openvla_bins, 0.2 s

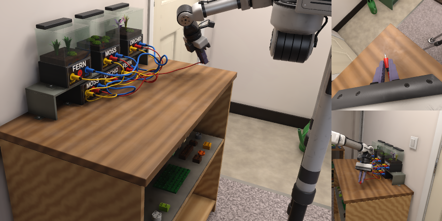R 161 -213 1500, 39 68 63, 53 40 -75, 12. Camera 525, 5 -90 -44

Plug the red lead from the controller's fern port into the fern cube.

126 124 92 129 109 120 0
